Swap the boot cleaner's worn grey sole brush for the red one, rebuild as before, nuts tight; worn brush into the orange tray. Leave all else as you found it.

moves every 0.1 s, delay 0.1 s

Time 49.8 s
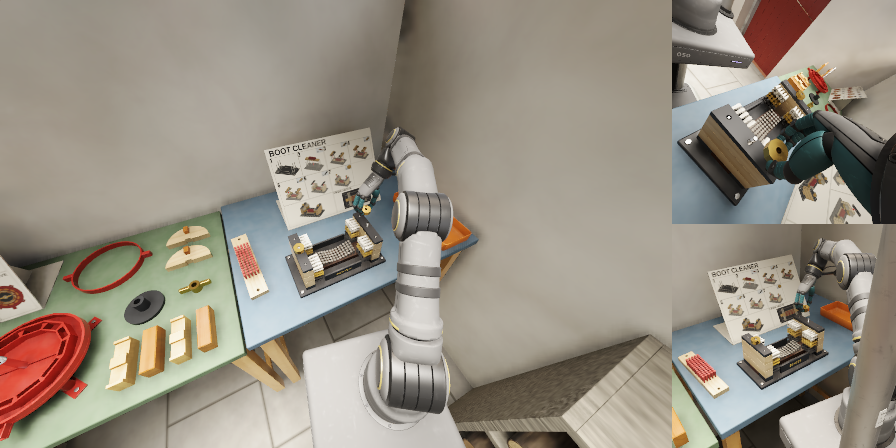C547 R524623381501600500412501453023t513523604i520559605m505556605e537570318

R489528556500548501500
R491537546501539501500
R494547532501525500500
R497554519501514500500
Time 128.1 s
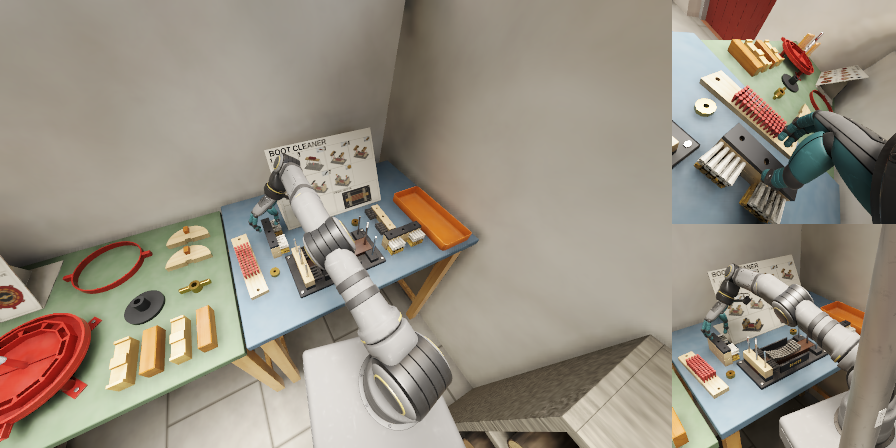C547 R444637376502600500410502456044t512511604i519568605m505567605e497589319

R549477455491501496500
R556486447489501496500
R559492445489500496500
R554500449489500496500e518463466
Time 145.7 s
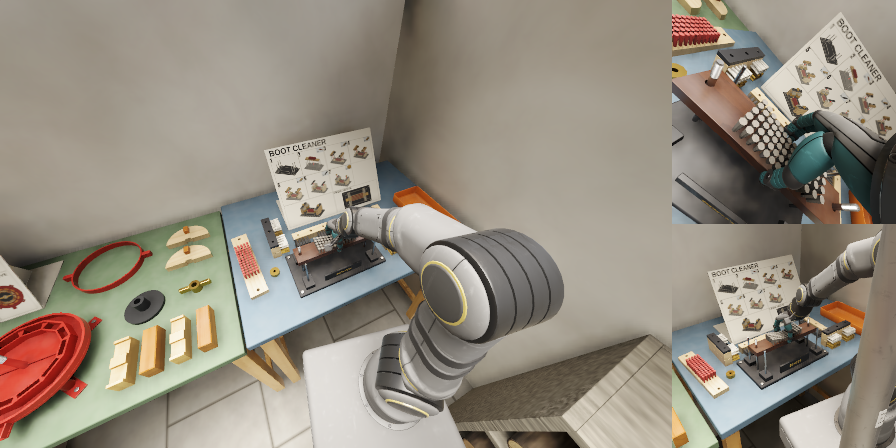C547 R499638359501600500457501590049t513509605i520570605m506570605e534547275

R500490501
R500486501
R500485500
R500488500
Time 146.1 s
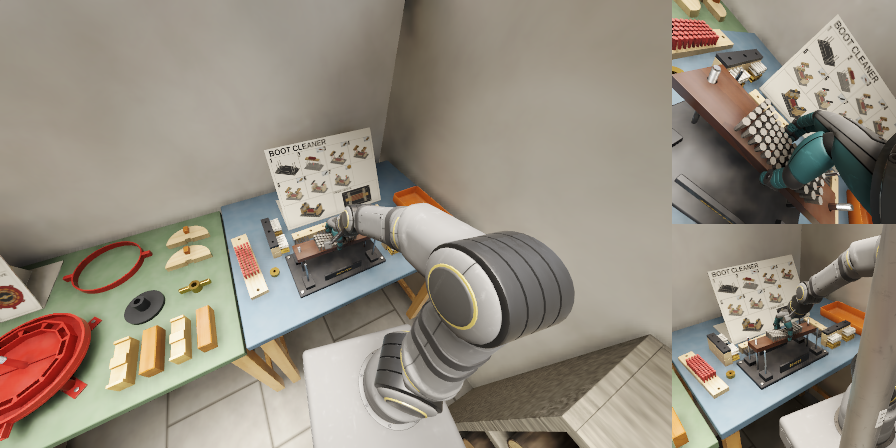C547 R499637359501600500457501590049t513509605i520570605m505570605e535547274

hold
hold
hold
hold
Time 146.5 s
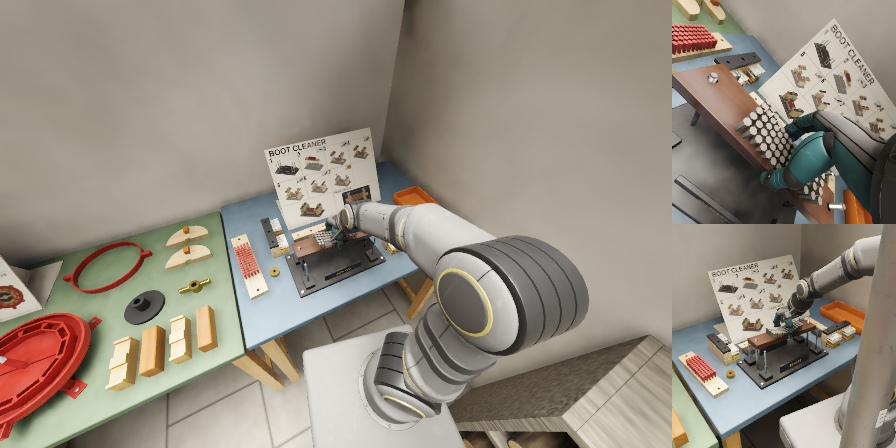C547 R499634359501600500457501590049t513509605i520570605m505570605e537547273

hold
Rt502531493i499484498
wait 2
R500501501501500499500
R500504501
R500506501
R500507501500500498500
R500507501
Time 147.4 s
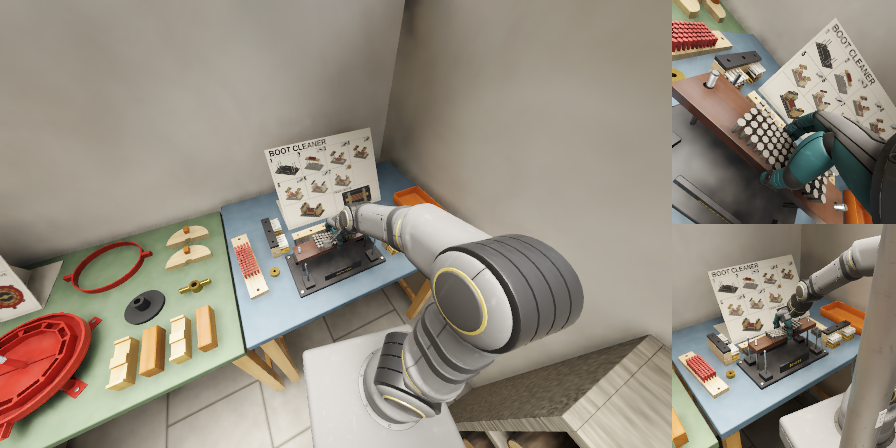C547 R499635359502600500457501590049t513509605i520570605m506570605e536547274

R500507501
R500505501501500499500
hold
hold
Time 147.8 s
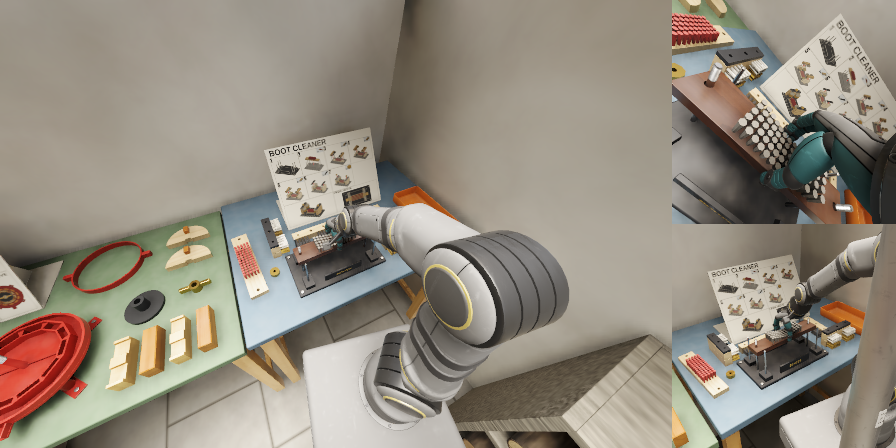C547 R499637359504600501457501590049t513509605i520570605m506570605e534547275

hold
hold
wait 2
R501502500499500502500
R501504501498500503500
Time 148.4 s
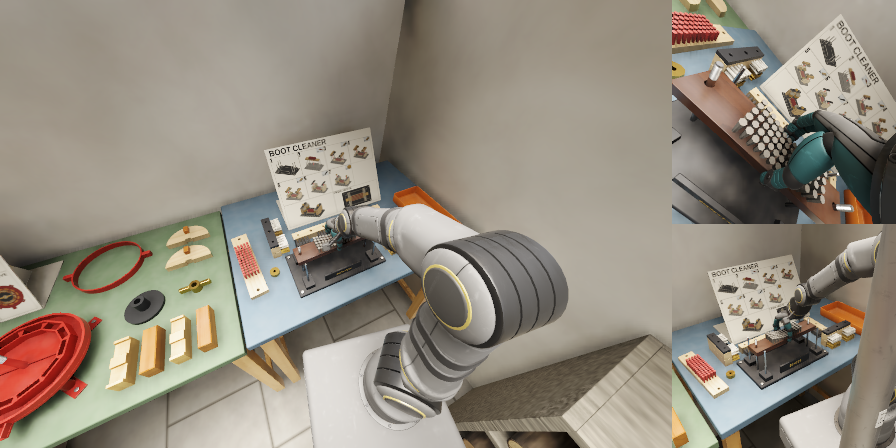C547 R499637359504600501457501590049t513509605i520570605m506570605e534547275

hold
R501502501499500502500
R501500501
hold
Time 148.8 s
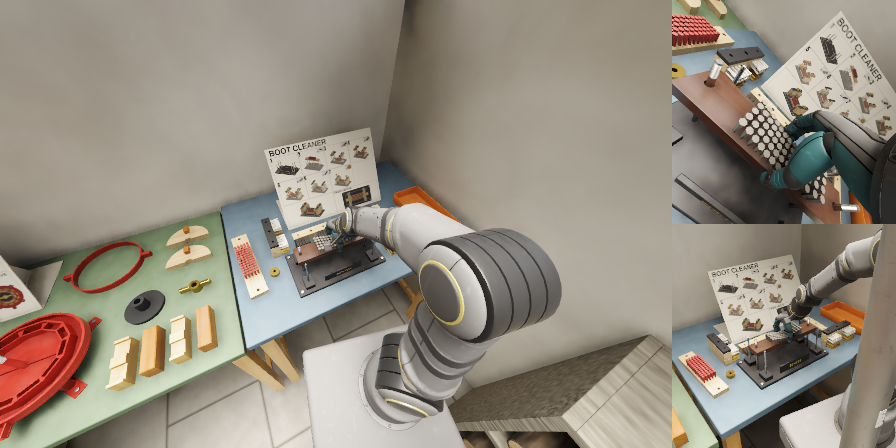C547 R499638359501600499457501590049t513509605i520570605m506570605e533547275

hold
hold
hold
R500495501
R500490501
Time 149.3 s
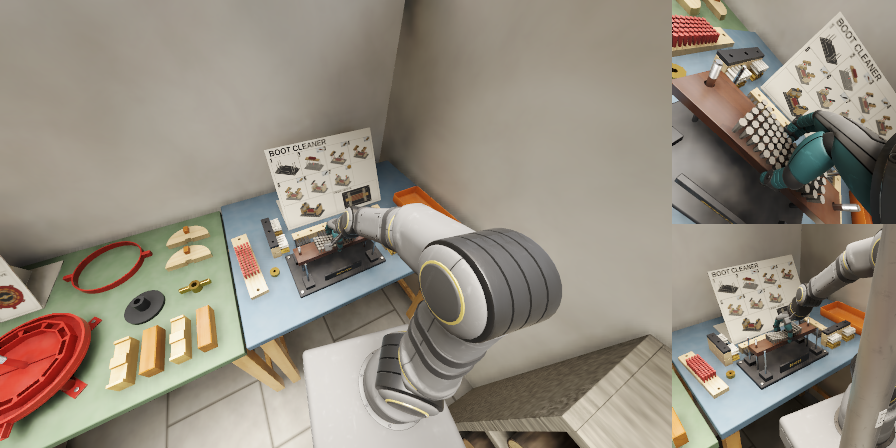C547 R499638359501600499457501590049t513509605i520570605m506570605e533547275

R500486501
R501485500
R501488501
hold
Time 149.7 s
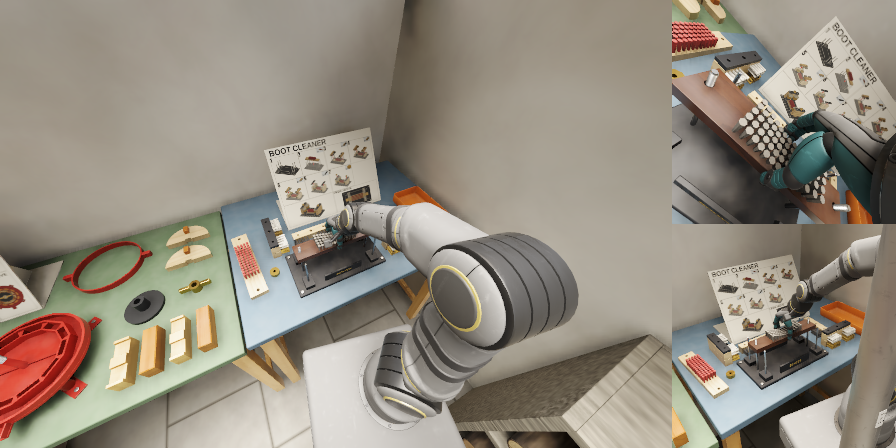C547 R499635359501600500457501590049t513509605i520570605m506570605e536547274

hold
hold
R500499500
hold
hold
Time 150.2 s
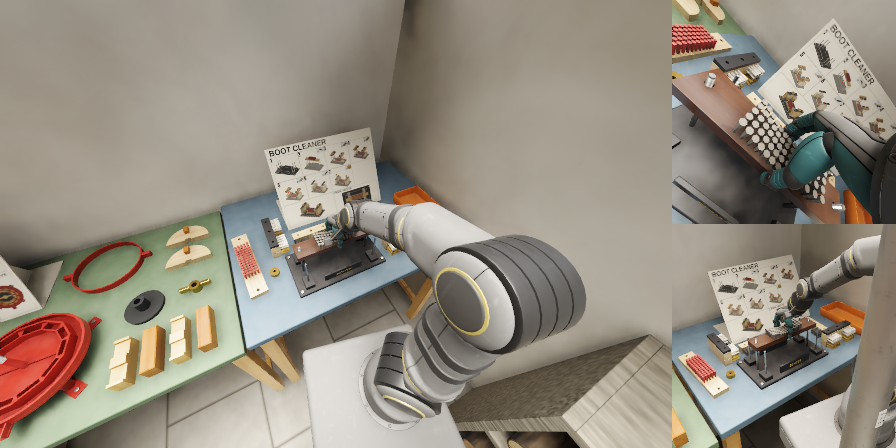C547 R500634359501600500457501590049t513509605i520570605m506570605e537547273

hold
R500494500
R500488500
R501483500500500501500
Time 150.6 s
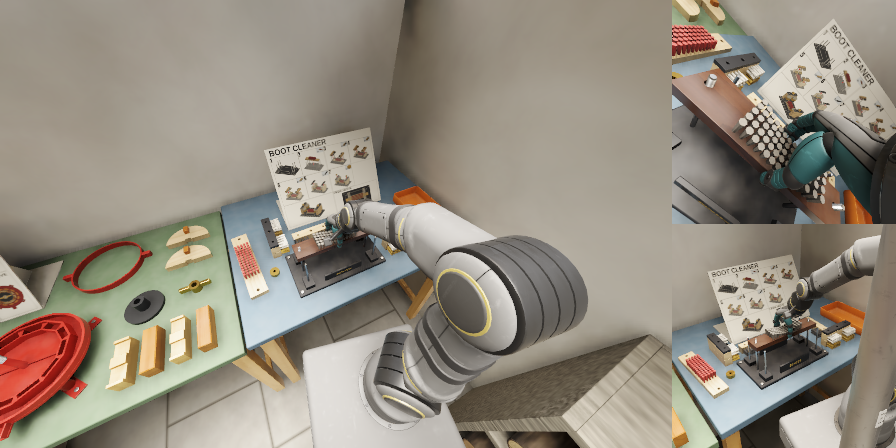C547 R499633359501600500457501590049t513509605i520570605m506570605e537547273

R501480500
R500478500
R500478500
R500483500
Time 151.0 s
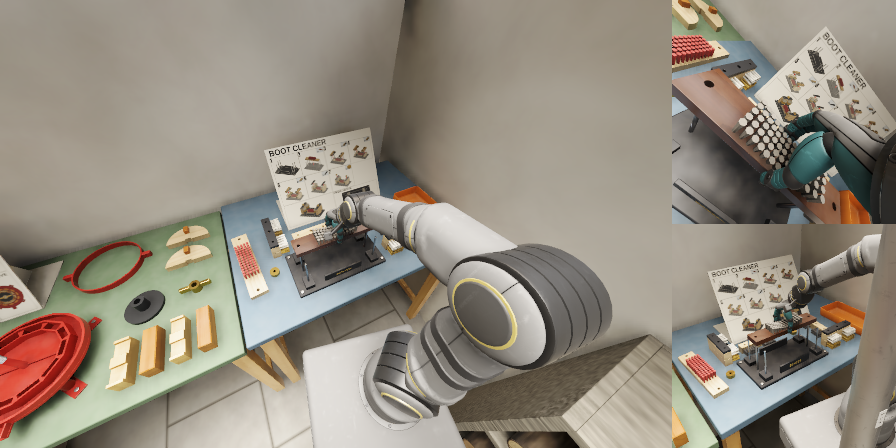C547 R499628359500600500457500590049t513509605i520570605m506570605e540547271

hold
hold
hold
hold
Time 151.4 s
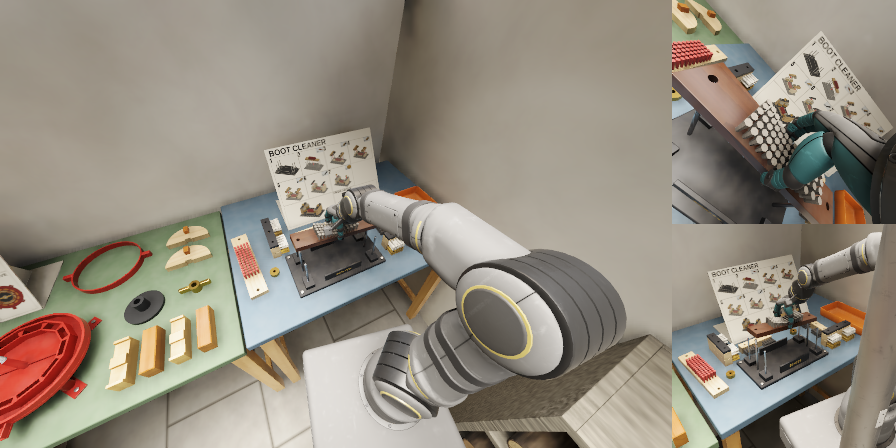C547 R500624359500600500457500590049t512509605i520570605m505570605e541547269

hold
R499487500
R501475501
R509464505500504500500
R519462511500508500500
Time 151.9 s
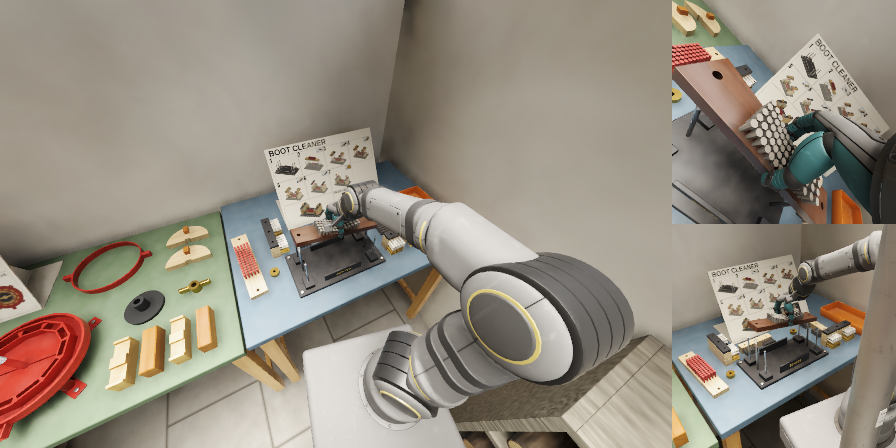C547 R500620359500600499457500590049t511509605i520570605m505570605e542548269

R537477521500518499500
R553495529500526499500
R563512534500532498500
R568520536501534498500
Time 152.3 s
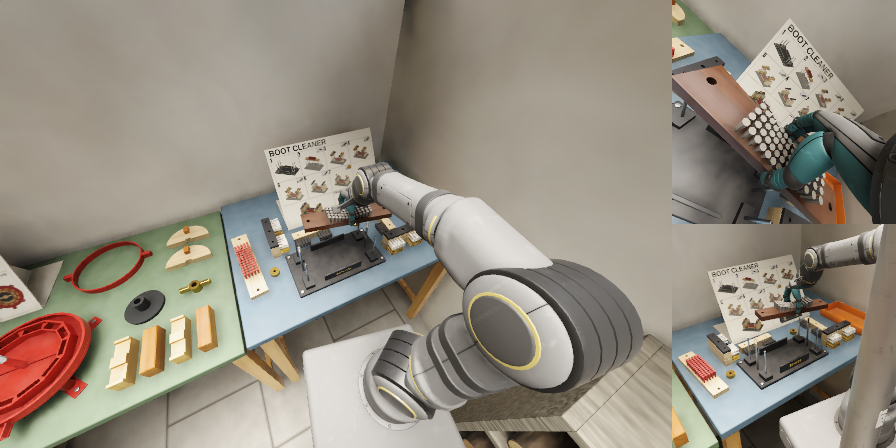C547 R508613364501600499471501596049t512509605i520570605m506570605e542548267

R570525537500534497500
R571527538500534497500
R571528538500534497500
R572528539500534497500e459513554
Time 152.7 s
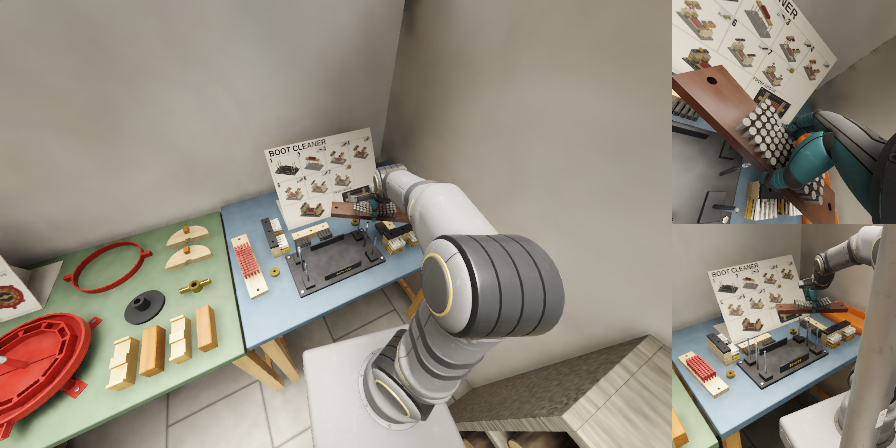C547 R532621376502600498510501599049t512509605i520570605m506570605e533547275

R573527539500535497500
R572527539500534497500
R572527538500534497500
R572528538500534497500
